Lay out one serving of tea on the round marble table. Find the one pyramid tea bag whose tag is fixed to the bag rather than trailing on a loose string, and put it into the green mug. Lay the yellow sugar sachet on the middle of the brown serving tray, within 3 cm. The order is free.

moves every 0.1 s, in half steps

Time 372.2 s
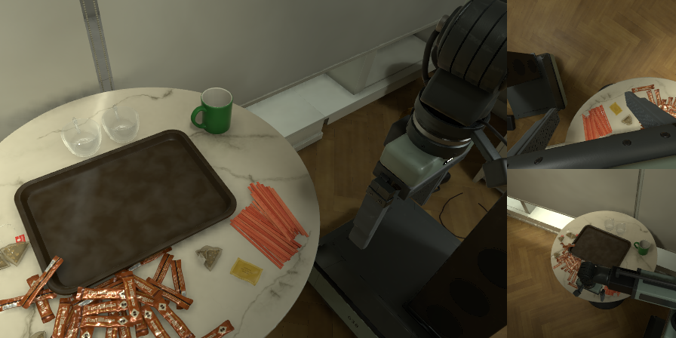C549 R554615332499600500421500439110e572548350

hold
R500500500500484500500
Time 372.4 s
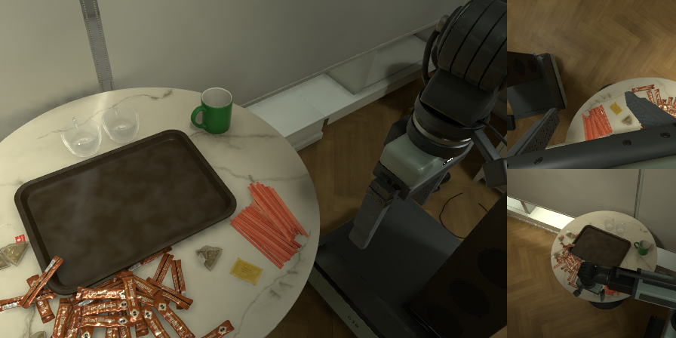C549 R554615332499600500421500438110e572548350

R500500500500462500500
R500500500500440500500
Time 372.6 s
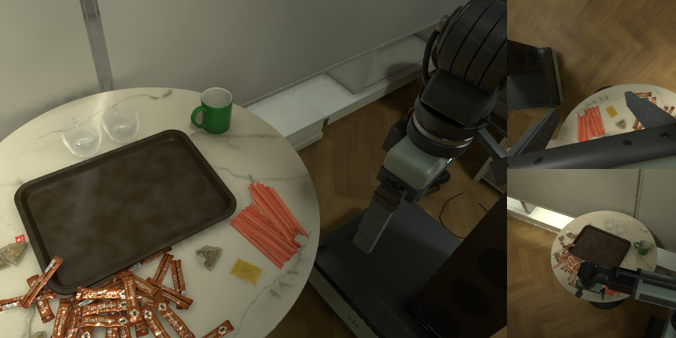C549 R554615332499600500433500426110e572548350

R500500500500424500500
R500500500500416500500
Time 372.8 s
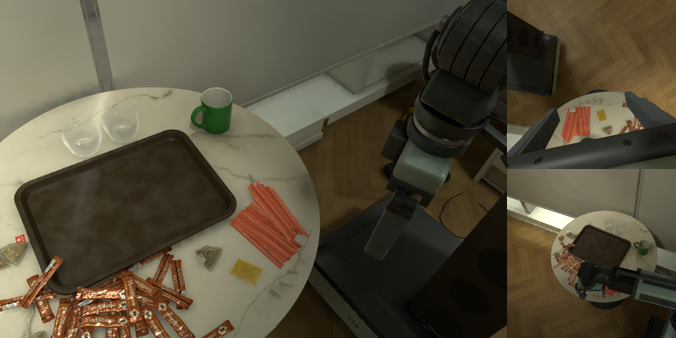C549 R554615332499600500457500410110e572548350

R500500500500414500500
R500500500500416500500
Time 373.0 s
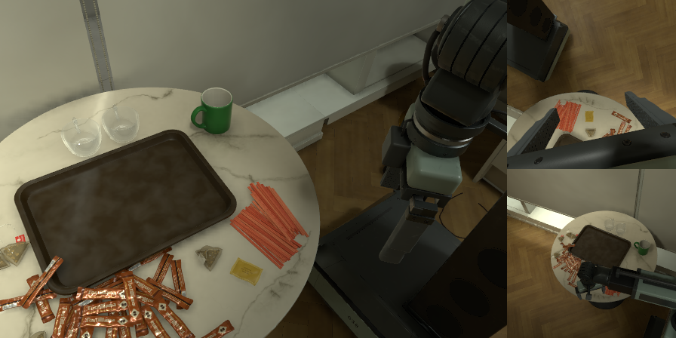C549 R554615332499600500487500401110e572548350

R500500500500416500500
R499500502500422500500
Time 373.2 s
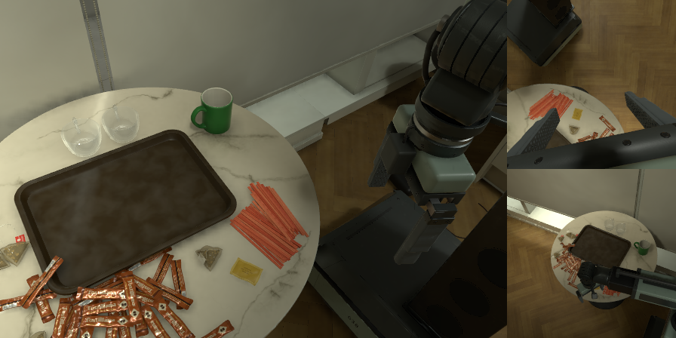C549 R554615332499600500518500402110e572548350

R499500502500432500500
R487500507495446503500
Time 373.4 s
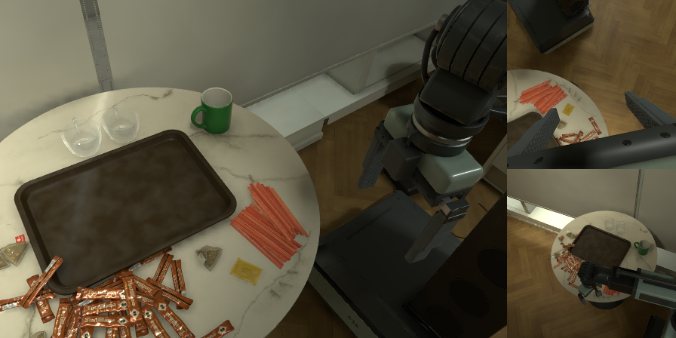C549 R554615332499600499540500408110e572548351

R466498516488464508496
R451496525480474512500
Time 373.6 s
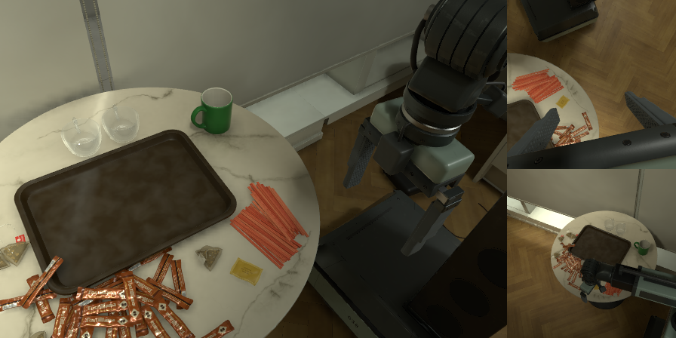C549 R550615334496600494551496414110e571548354

R445492527476476514488
R443488529475474515500
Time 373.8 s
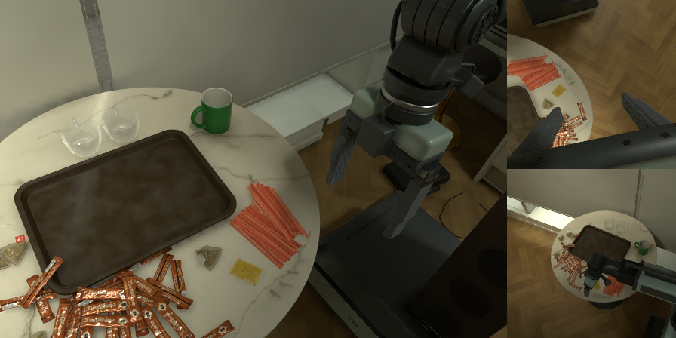C549 R544614337493598484559491419098e568548362

R443484529475474518492
R442482527476476520500
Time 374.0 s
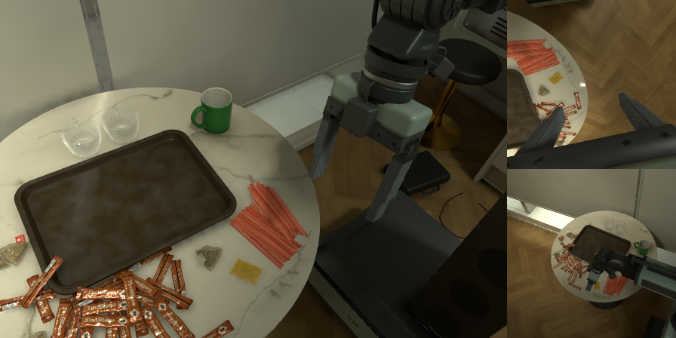C549 R538613340488596474567488427090e566548371

R442478527478476521493
R442474527480476522500
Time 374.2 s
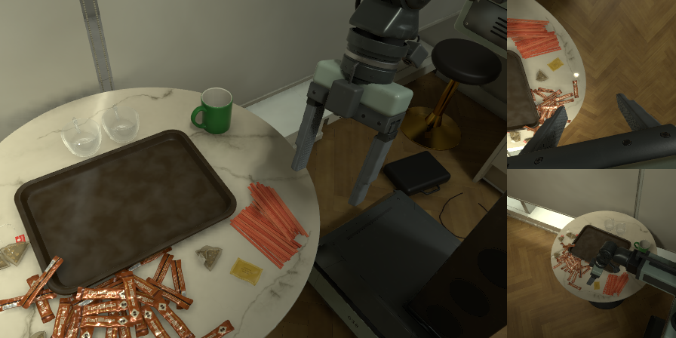C549 R532610343484593466574488434083e564548378

R442472530478478524496
R442468530478478524500
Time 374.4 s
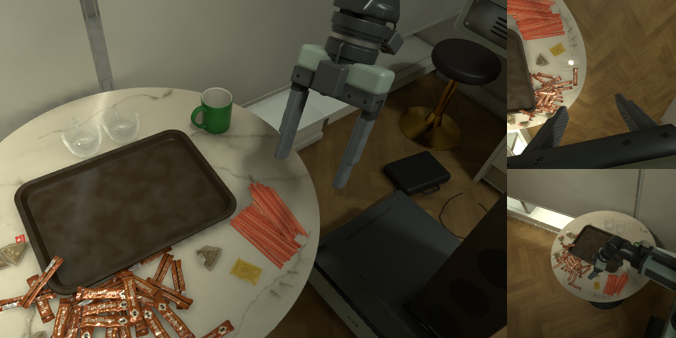C549 R525607346480588457580489441079e561548385

R443464529479478526500
R445462527481480526500
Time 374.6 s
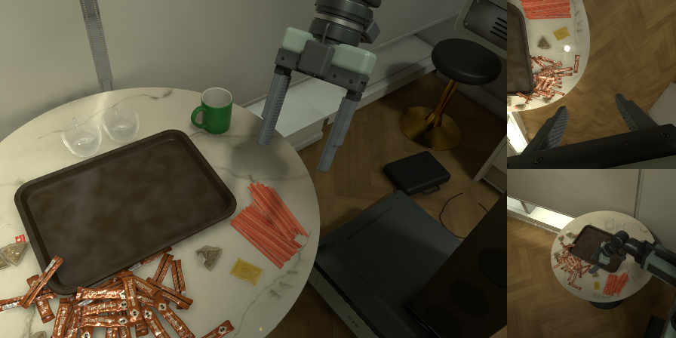C549 R519604349476582448586493449079e559548393

R451464525484482523500
R461468520486486520500
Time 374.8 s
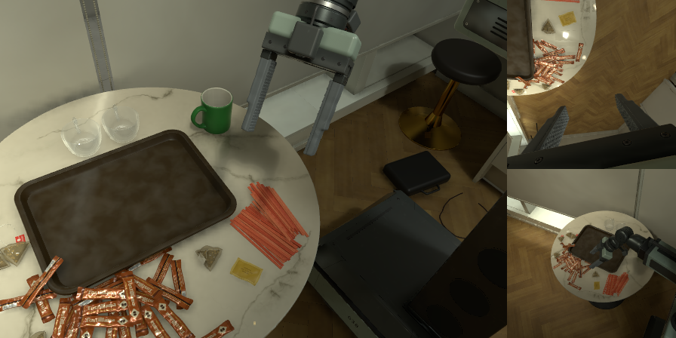C549 R515600352473577442589497455079e556548398

R469474516490490515500
R482484509494494508500
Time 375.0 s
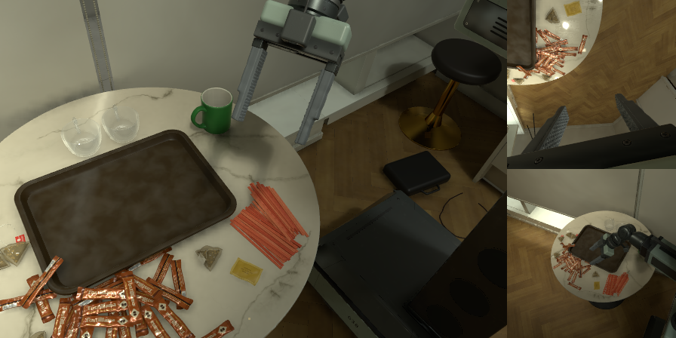C549 R512598353472574439591500458079e555548402

R492492504
R499498502499500502500
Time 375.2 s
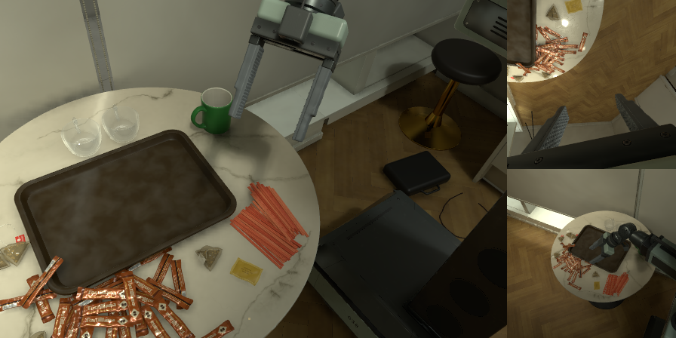C549 R511597353472574438591500458079e554548403

R500500500
hold
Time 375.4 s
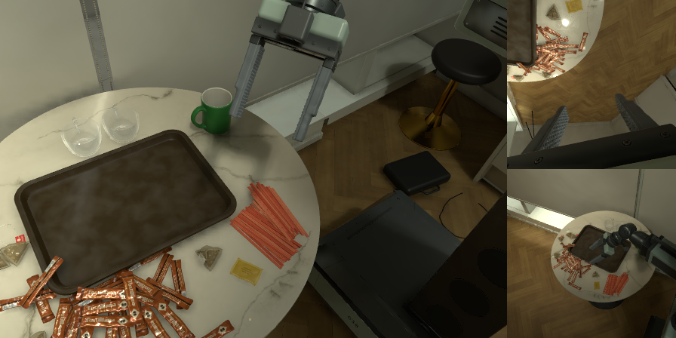C549 R511597353472574438591500458079e554548403

R500502500
R500508500
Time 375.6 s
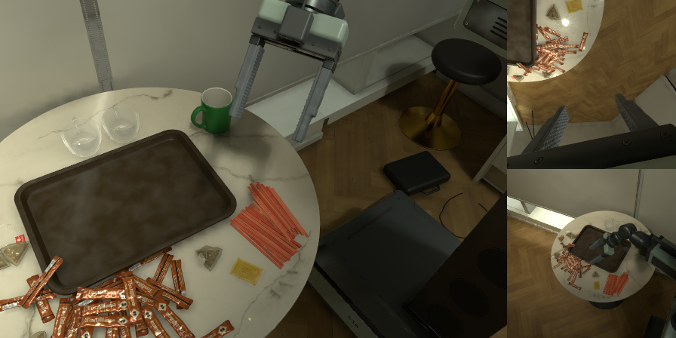C549 R511598353472573438591500458079e554548403

R500514500e502516501
R500522500e500522500
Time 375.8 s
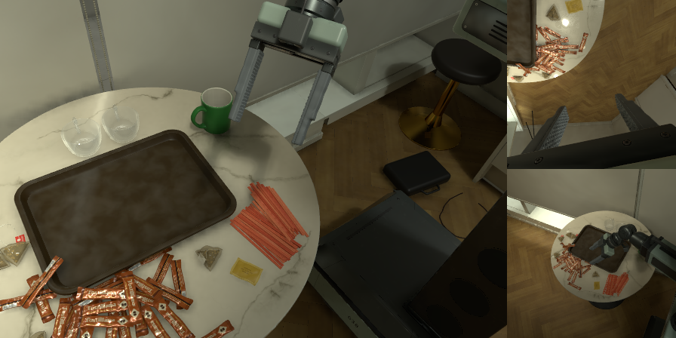C549 R511600353472573438591500458079e554550403

R500528500e500528500
R500536500e500536500
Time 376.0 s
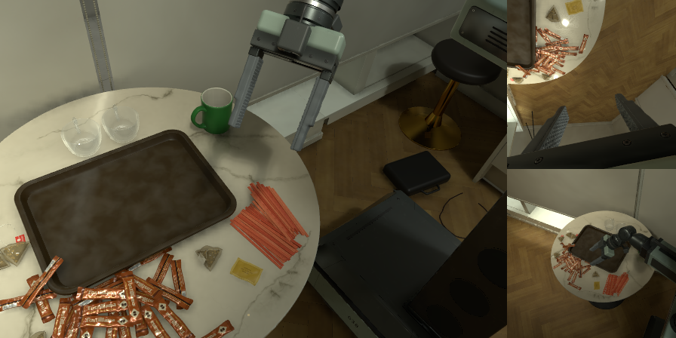C549 R511603353472573438591500458079e554553403

R500542500e500542500
R500548500e498544499
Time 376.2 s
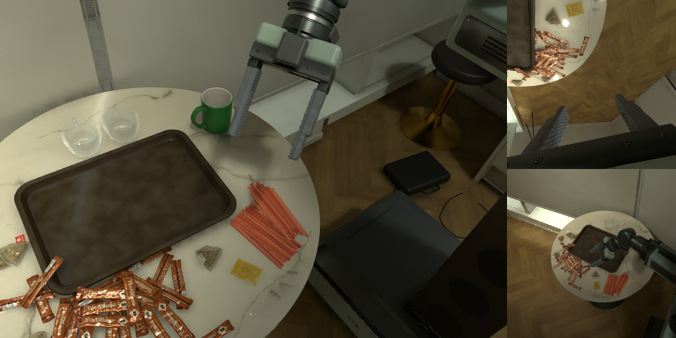C549 R511607353472573438591500458079e554557403

R500554500e498546496
R500558500e497546495
